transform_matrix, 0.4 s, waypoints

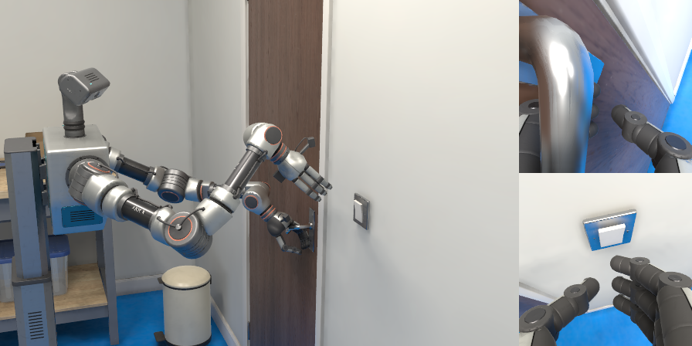R 678 -485 1260, 73 -13 -67, -18 -98 0, 12, tips 0 -15 145, 23 14 147, 0 14 147, -23 14 147. L 773 -114 933, 60 -39 -70, -80 -27 -53, 12, tips 0 15 145, 23 -14 146, 0 -14 147, -23 -14 147. Base. Camera -75 -2187 1827, 31 91 -27, 95 -32 0
right matrix: 0.658 -0.178 0.731 0.678 -0.117 -0.984 -0.134 -0.485 0.744 0.003 -0.669 1.260; gripper: 0.012; thumb: 0.000 -0.015 0.145; index: 0.023 0.014 0.147; middle: 0.000 0.014 0.147; ring: -0.023 0.014 0.147
left matrix: -0.016 -0.803 0.595 0.773 -0.881 -0.270 -0.388 -0.114 0.472 -0.531 -0.704 0.933; gripper: 0.012; thumb: 0.000 0.015 0.145; index: 0.023 -0.014 0.146; middle: 0.000 -0.014 0.147; ring: -0.023 -0.014 0.147
base: 0.000 0.000 0.000

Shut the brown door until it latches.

right matrix: 0.659 -0.178 0.731 0.679 -0.117 -0.984 -0.134 -0.485 0.743 0.003 -0.670 1.259; thumb: 0.000 -0.016 0.145
left matrix: -0.001 -0.787 0.617 0.776 -0.962 -0.169 -0.217 -0.095 0.275 -0.593 -0.757 0.946; gripper: 0.020; thumb: 0.000 0.016 0.145; index: 0.023 -0.021 0.148; middle: 0.000 -0.022 0.149; ring: -0.023 -0.024 0.149
